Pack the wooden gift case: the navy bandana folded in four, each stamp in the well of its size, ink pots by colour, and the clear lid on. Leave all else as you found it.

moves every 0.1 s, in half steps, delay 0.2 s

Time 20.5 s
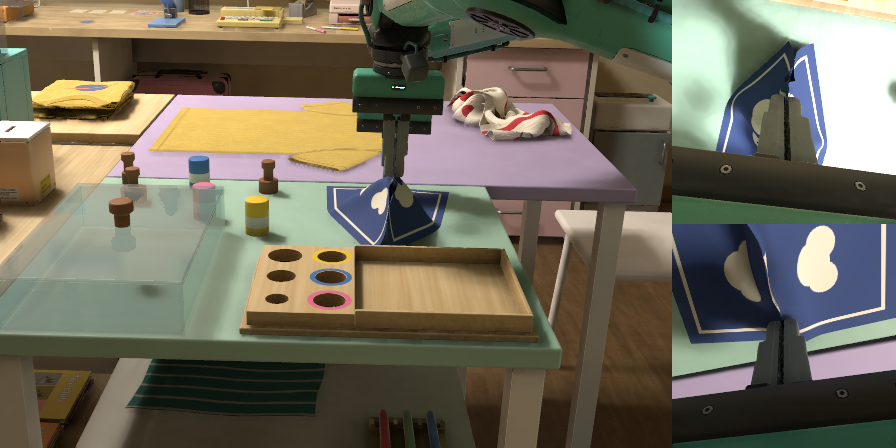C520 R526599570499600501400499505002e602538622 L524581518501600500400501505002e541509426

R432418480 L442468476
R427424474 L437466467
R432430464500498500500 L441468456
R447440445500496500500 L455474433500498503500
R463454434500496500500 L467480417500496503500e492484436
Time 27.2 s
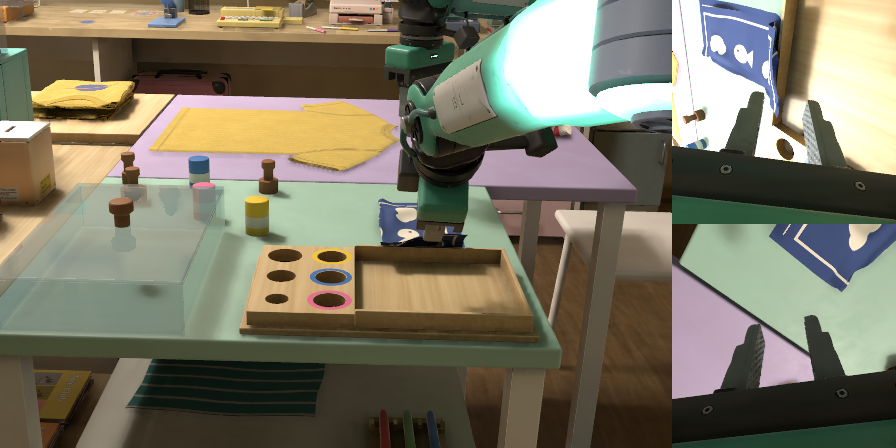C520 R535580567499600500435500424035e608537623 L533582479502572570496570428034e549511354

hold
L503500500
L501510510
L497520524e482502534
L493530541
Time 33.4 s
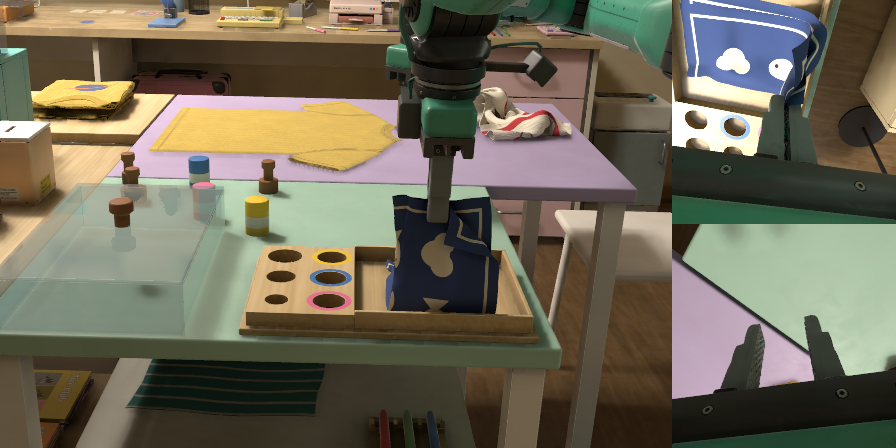C520 R535580568500600500435500424035e608537623 L531576460500600502498502400002e555481372

L503548564464500502500e484530655
L503554561469500501500e479556628
L503556556474502501500e465586594
L502556548480502501500e460600567
L502550538486500502500e467598550
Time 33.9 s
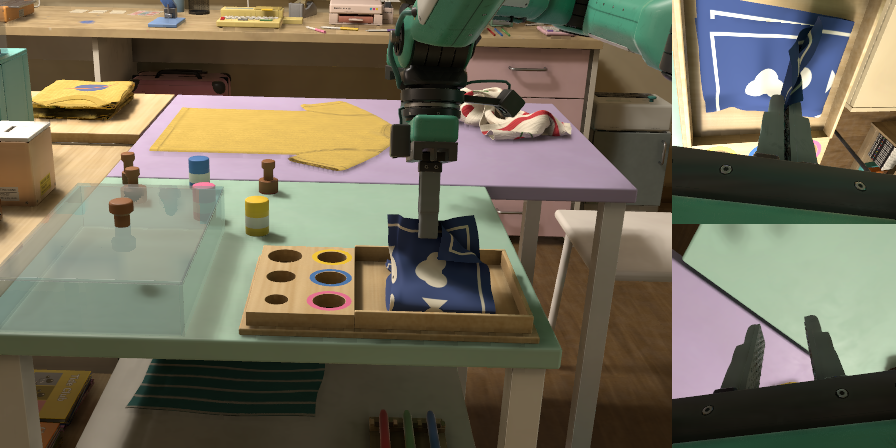C520 R535580568500600500435500424035e608537623 L532589478500594467498467406002e549486415

L502540530490500501500e475584532
L503530519496500501514e481566514
L501516507
hold
hold
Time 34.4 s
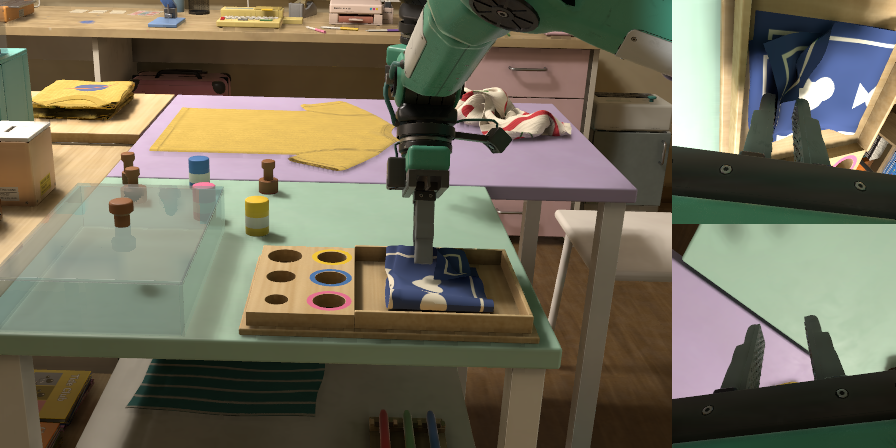C520 R535580568500600500435500424035e608537623 L532600487499591458498458409016e541508426

hold
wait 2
L502484506
L502468511
L501462510508500501500
L501468502516500500494
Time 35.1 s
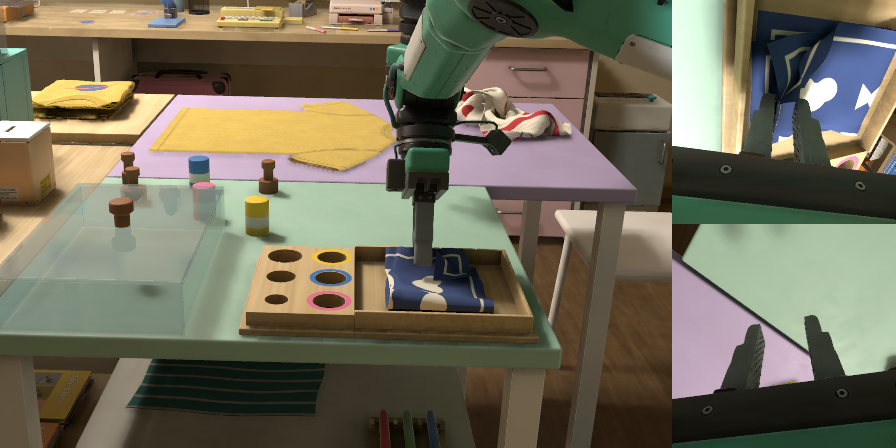C520 R535580568500600500435500424035e608537623 L532599488499591458498458409016e541509426

L499476490521500500500
L499484487523500499500
L498488486523500499500
L498488486523500499500
L501490486521500500500
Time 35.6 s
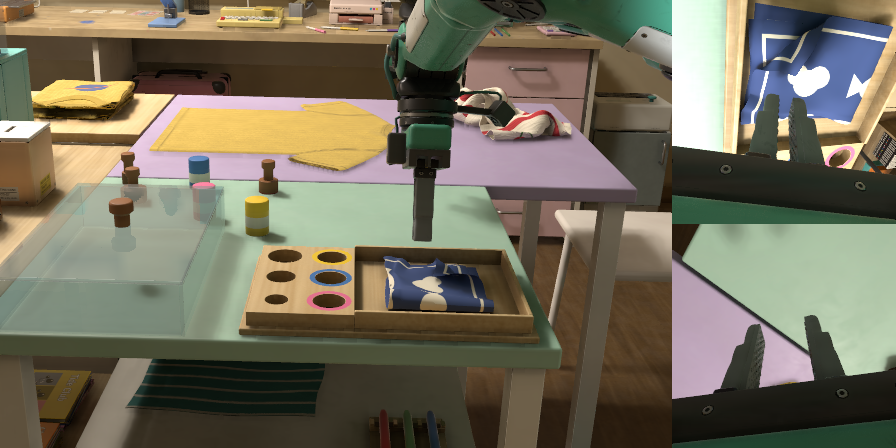C520 R535580567500600500435500424035e608537623 L531592488499596471498471404010e540505416

L501492489516500500500
L500494494508500501500
hold
hold
hold
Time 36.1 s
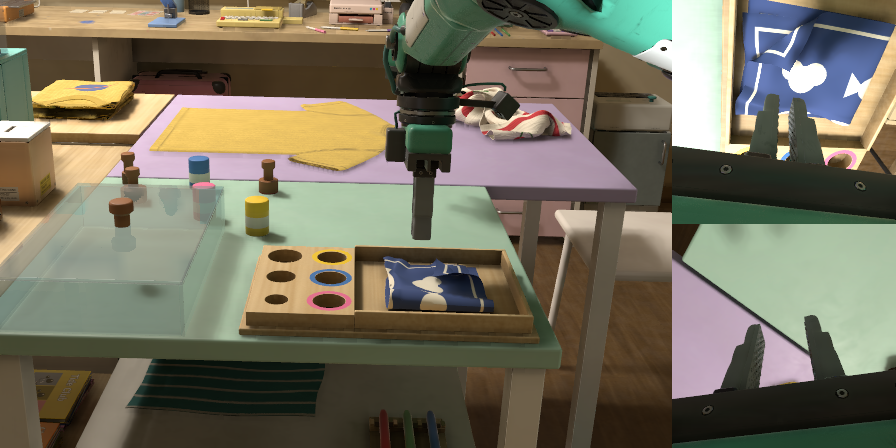C520 R535580567500600500435500424035e608537623 L531590485500599486498486401010e539505404

L503502495502514499500
L505508493503530497500e496508490
L506512492507546496500e496514483
L506514492507558496500e493520474
L508516491509568495500e491530471
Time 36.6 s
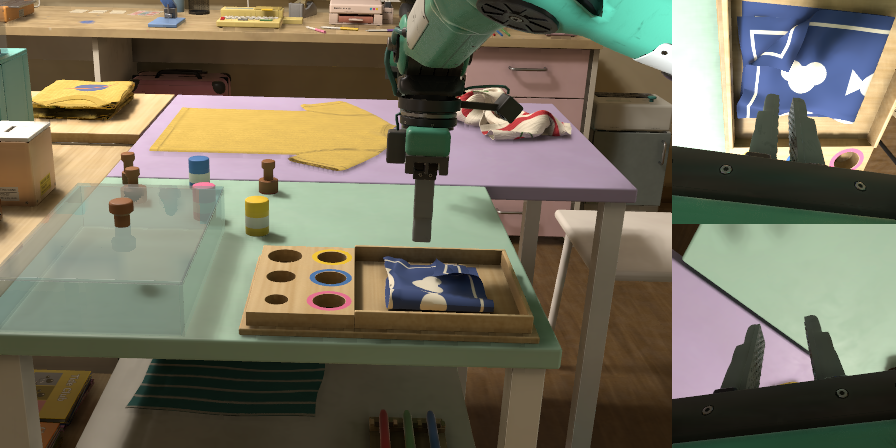C520 R535580568500600500435500424035e608537623 L531591485499599487487487402010e539505403

L508518491509568495500e491532471
L508518491509568495500e492532473
L508516491507564496500e493530474
L508512493507552496500e496524480
L508508493505534496500
